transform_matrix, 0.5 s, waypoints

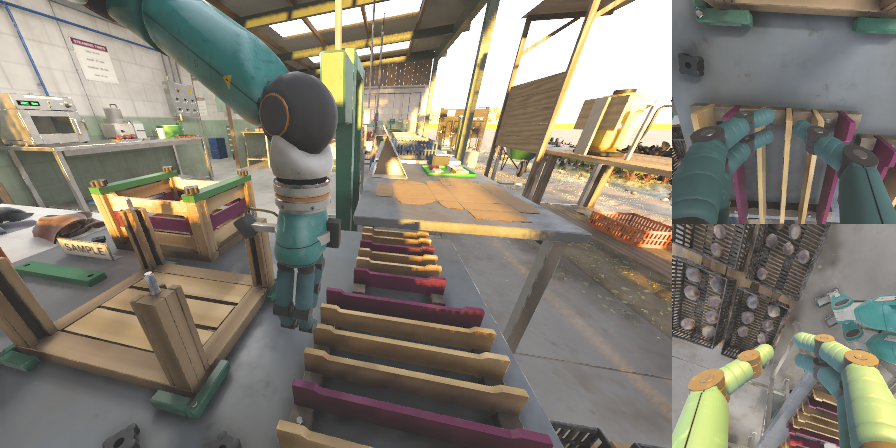R 300 -322 250, 0 1 -100, -89 46 0, 20, tips 0 -19 145, 12 18 146, -12 18 147. L 305 259 86, -3 0 -100, 83 56 -2, 19, tips 0 18 146, 12 -18 146, -12 -18 146. Base. Head 46 24. Camera 172 66 316, 63 65 -41, 72 -70 0
right matrix: -0.460 -0.888 0.002 0.300 -0.888 0.460 0.009 -0.322 -0.009 0.002 -1.000 0.250; gripper: 0.020; thumb: 0.000 -0.019 0.145; index: 0.012 0.018 0.146; middle: -0.012 0.018 0.147
left matrix: -0.560 0.828 -0.026 0.305 0.828 0.560 0.000 0.259 0.015 -0.022 -1.000 0.086; gripper: 0.019; thumb: 0.000 0.018 0.146; index: 0.012 -0.018 0.146; middle: -0.012 -0.018 0.146
base: 0.000 0.000 0.000
head: 0.801 0.425

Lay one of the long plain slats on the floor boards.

right matrix: -0.461 -0.888 0.002 0.300 -0.888 0.461 0.010 -0.322 -0.010 0.003 -1.000 0.250; thumb: 0.000 -0.019 0.146; middle: -0.012 0.018 0.146
left matrix: -0.560 0.826 -0.062 0.298 0.828 0.560 -0.032 0.161 0.008 -0.069 -0.998 0.089; gripper: 0.020; thumb: 0.000 0.019 0.146; middle: -0.012 -0.019 0.146
